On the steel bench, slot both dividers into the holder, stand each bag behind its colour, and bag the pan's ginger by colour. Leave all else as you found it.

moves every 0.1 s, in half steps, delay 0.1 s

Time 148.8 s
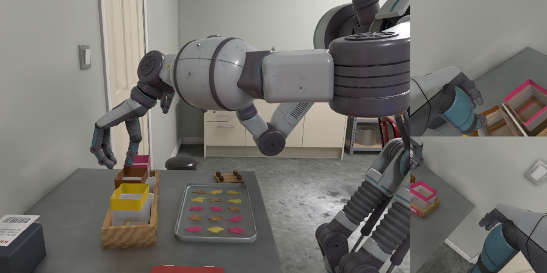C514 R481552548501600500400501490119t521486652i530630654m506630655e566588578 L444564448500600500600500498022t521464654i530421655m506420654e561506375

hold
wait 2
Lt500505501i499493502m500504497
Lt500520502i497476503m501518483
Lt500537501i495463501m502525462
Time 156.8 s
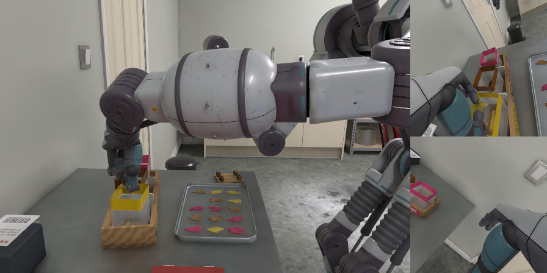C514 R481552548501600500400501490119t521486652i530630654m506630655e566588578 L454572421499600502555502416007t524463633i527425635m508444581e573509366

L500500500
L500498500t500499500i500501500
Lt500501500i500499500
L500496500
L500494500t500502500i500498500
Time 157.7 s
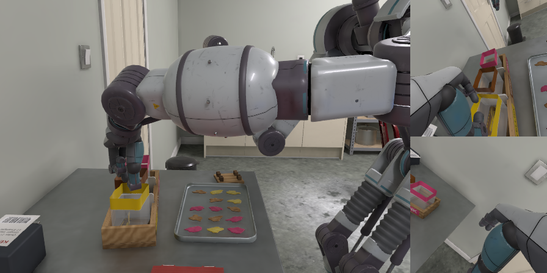C514 R480552548501600500400501490119t521486652i530630654m506630655e566588578 L457571422499600501554502416017t524469634i526418635m508445586e576507364

L592510523500512500500t500501500m500501505e557498466
L597508525502514499500e562496466
L600510528502514499500e561496468
L600516528501516497500m500500501e559496471
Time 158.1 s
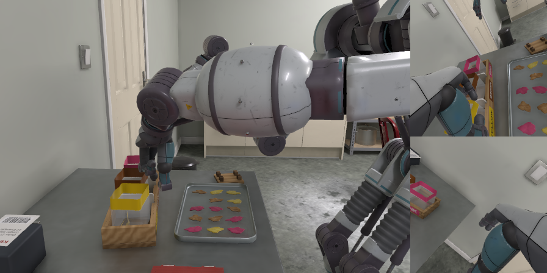C514 R481552548501600500400501490119t521486652i530630654m506630655e566588578 L476573426499600501546502411021t524471633i525413635m508446592e589506356

L598526527501516497500e555498475
L587544522502514499500
L575564519501514497500
L551580514501510497500
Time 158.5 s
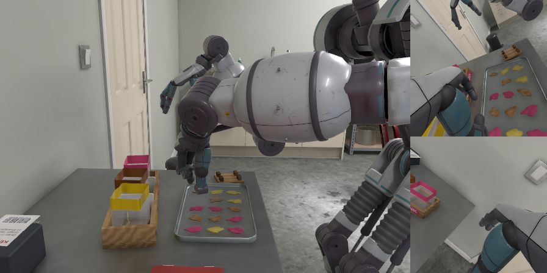C514 R481552548501600500400501490119t521486652i530630654m506630655e566588578 L496581431499600501536501407021t524471634i525413635m508446593e599508352

L528582510502506499500
L512564504
L504536500
L500514500
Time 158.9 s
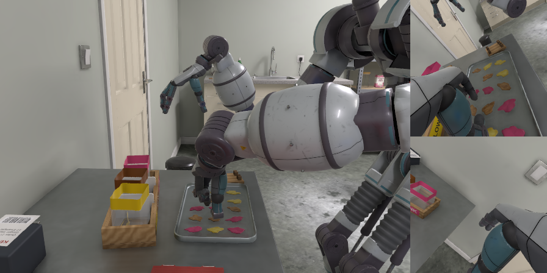C514 R480552548501600500400501490119t521486652i530630654m506630655e566588578 L502596433499600502532502405021t524471634i525413635m508446593e600512353

hold
hold
hold
L509512505t500496500i500504500e498496501
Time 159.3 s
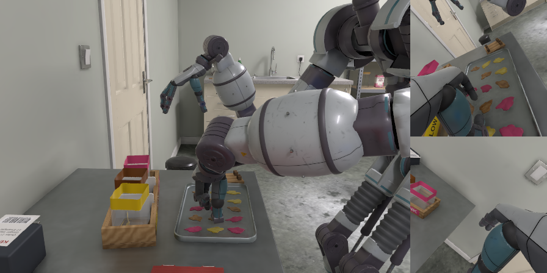C514 R481552548501600500400501490119t521486652i530630654m506630655e566588578 L502597433499600502532502405021t524471634i525413635m508446593e600513353

L519522509499502498500t500495500i501505500
L516522508i501505500
L509518505500500500500i501505500
L503510501t500498500i500505500
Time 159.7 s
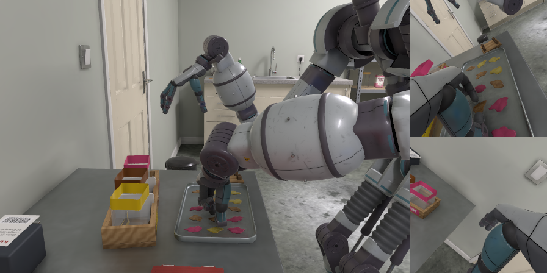C514 R481552548501600500400501490119t521486652i530630654m506630655e566588578 L505601435500600501532501405013t524466634i526419635m508446593e600513353

Lt500498500i500505500
Lt500497499i500505500
Lt500497499i501505500
Lt500501500i500501500
